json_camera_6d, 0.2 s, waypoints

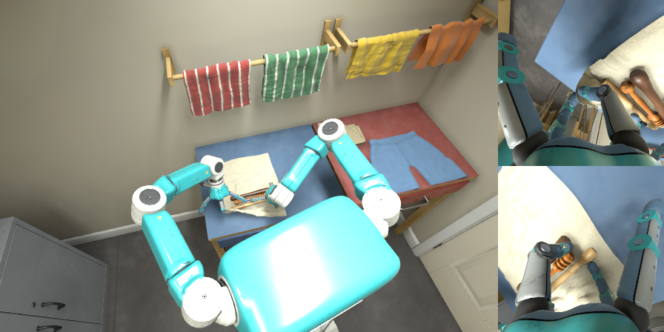R 103 129 1163, -6 11 99, 21 97 -9, 35, tips 0 -24 123, 95 0 110, 0 24 123, -94 0 110. L -106 178 1106, 15 85 51, -18 -48 86, 0, tips 0 3 120, 95 0 109, 0 -10 119, -97 0 107. Base. Camera 1868, -5 -56 -83
{"right": {"position": [0.103, 0.129, 1.163], "rotation": [0.975, -0.208, 0.080, 0.215, 0.972, -0.092], "gripper": 0.035, "thumb": [0.000, -0.024, 0.123], "index": [0.095, 0.000, 0.110], "middle": [0.000, 0.024, 0.123], "ring": [-0.094, 0.000, 0.110]}, "left": {"position": [-0.106, 0.178, 1.106], "rotation": [-0.972, 0.220, -0.082, -0.182, -0.484, 0.856], "gripper": 0.000, "thumb": [0.000, 0.003, 0.120], "index": [0.095, 0.000, 0.109], "middle": [0.000, -0.010, 0.119], "ring": [-0.097, 0.000, 0.107]}, "base": [0.000, 0.000, 0.000]}

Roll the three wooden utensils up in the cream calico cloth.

{"right": {"position": [0.105, 0.131, 1.153], "rotation": [0.975, -0.207, 0.081, 0.217, 0.967, -0.137], "gripper": 0.035, "thumb": [0.000, -0.024, 0.123], "index": [0.097, 0.000, 0.108], "middle": [0.000, 0.025, 0.123], "ring": [-0.096, 0.000, 0.108]}, "left": {"position": [-0.106, 0.178, 1.106], "rotation": [-0.972, 0.220, -0.082, -0.182, -0.484, 0.856], "gripper": 0.000, "thumb": [0.000, -0.007, 0.113], "index": [0.097, 0.000, 0.107], "middle": [0.000, -0.002, 0.115], "ring": [-0.096, 0.000, 0.108]}, "base": [0.000, 0.000, 0.000]}
